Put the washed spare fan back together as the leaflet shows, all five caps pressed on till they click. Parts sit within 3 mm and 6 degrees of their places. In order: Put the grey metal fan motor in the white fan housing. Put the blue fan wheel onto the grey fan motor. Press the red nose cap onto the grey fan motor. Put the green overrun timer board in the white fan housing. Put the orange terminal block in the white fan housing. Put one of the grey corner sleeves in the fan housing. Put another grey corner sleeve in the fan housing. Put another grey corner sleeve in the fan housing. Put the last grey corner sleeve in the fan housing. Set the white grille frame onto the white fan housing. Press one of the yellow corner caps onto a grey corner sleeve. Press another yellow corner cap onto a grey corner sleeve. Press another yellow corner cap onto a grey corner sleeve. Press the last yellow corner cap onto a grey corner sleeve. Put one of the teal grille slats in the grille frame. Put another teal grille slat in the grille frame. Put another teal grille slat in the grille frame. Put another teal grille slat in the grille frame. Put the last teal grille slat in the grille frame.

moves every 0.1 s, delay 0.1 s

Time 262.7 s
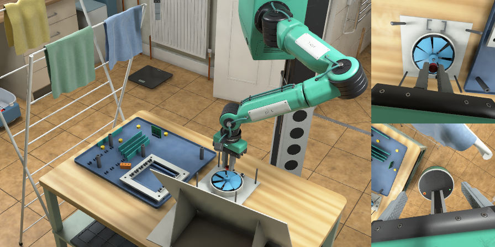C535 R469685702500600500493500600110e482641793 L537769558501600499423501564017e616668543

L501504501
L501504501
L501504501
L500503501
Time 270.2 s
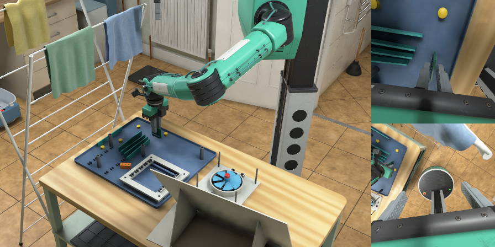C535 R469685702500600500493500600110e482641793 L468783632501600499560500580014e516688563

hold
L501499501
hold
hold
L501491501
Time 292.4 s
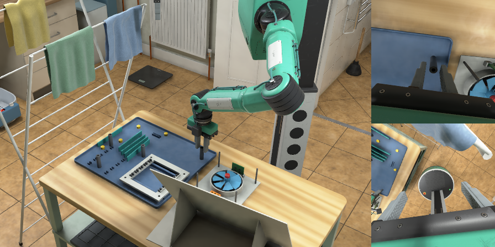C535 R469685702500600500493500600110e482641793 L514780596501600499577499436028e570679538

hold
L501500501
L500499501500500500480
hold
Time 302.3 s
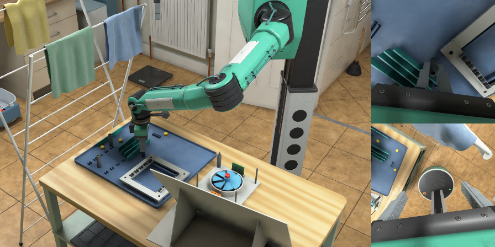C535 R469685702500600500493500600110e482641793 L458781598500600500501500400015e529686553

L501473501
L502465500e501485497
L505459497499499500500
L511460492499498499500
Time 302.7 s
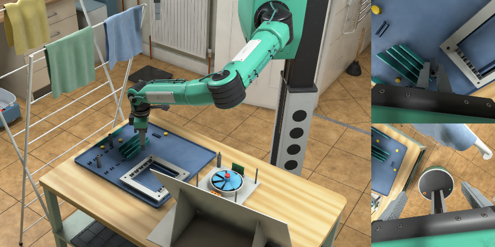C535 R469685702500600500493500600110e482641793 L458768598500600500501500400015e532680550

L523474482500496499500
L534489473500494500500
L538497469500493500500
L538498468500493500500
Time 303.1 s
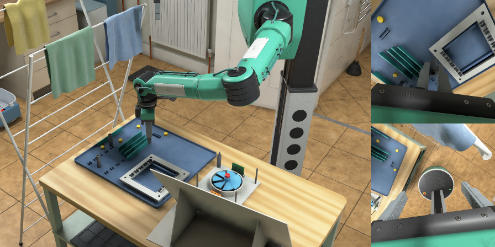C535 R469685702500600500493500600110e482641793 L470759589500600499508499400015e548677543

L538497469500493500500
L538497470500493499500
L538497470500493499500
L538497470500493500500
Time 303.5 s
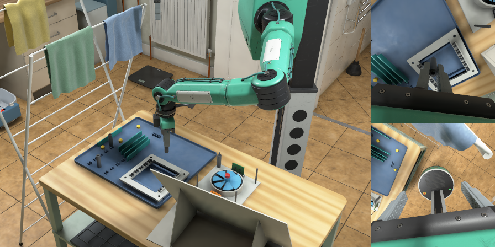C535 R469685702500600500493500600110e482641793 L486758575501600500519500402015e569674538

L538497469500493500500
L537497469500493500500
L535498472499493500500
L531499475499494500500
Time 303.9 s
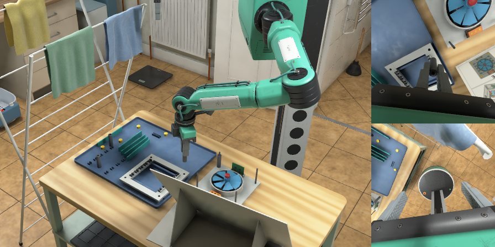C535 R469685702500600500493500600110e482641793 L503757561500600500530500404015e589671537

L520504484500496499500
L509509494
L503507499
hold
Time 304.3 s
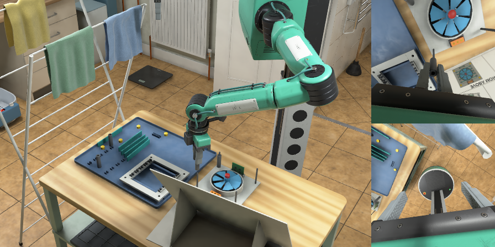C535 R469685702500600500493500600110e482641793 L510760555501600500534500406015e594671538

hold
hold
hold
hold
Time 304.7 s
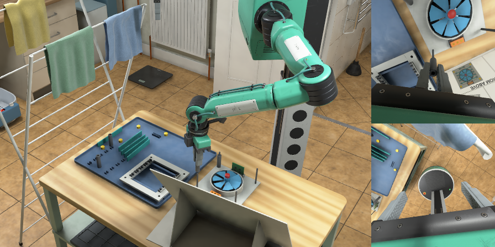C535 R469685702500600500493500600110e482641793 L510760555501600500534499406015e594670538

L501500501
L501501501
L501502501
L501503501
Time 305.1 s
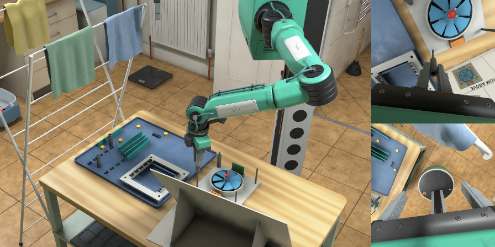C535 R469685702500600500493500600110e482641793 L510761554501600500534499406015e594671538

L501503501
L501503501
L501503501
L501503502
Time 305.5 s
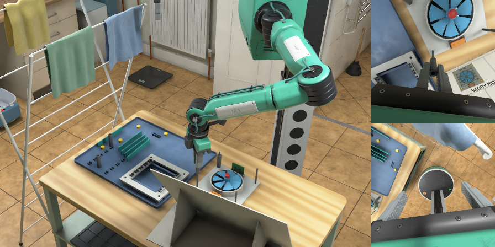C535 R469685702500600500493500600110e482641793 L510763554501600500534499406015e593671538

L501503501
L500503501
L500502501500500501500
L501500501
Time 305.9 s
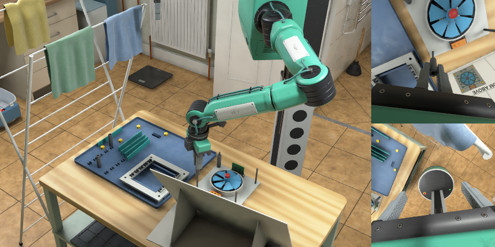C535 R469685702500600500493500600110e482641793 L510765555501600500534499406015e592671538

hold
hold
L501506501
L501514501
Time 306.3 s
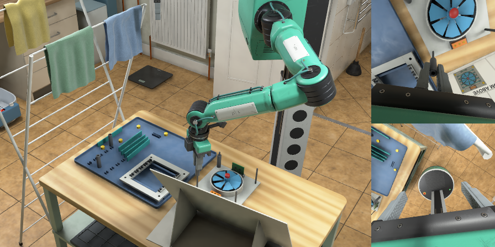C535 R469685702500600500493500600110e482641793 L510765554500600500534500406015e592671538

L501520501
L501523501
L501522502
L501519501
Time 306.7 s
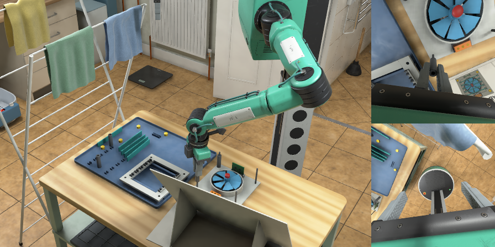C535 R469685702500600500493500600110e482641793 L510775554501600500534500406015e587672537

L501513501
L501507501
L501503501
hold
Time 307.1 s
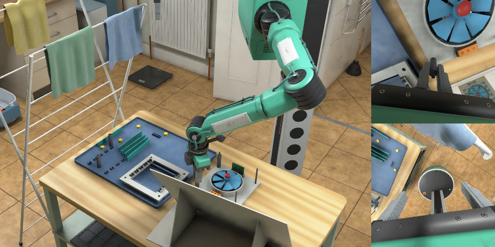C535 R469685702500600500493500600110e482641793 L510781554500600500534500406015e585673537

hold
L501499501500500500510
L501499501500500500509
hold
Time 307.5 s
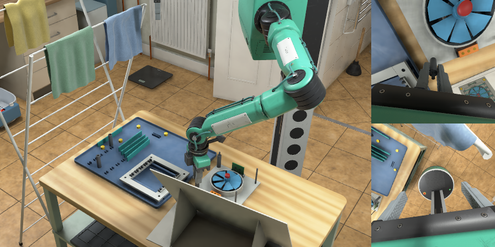C535 R469685702500600500493500600110e482641793 L510781554500600500534500406025e585673537

hold
L501497501
L501491501
L501482501
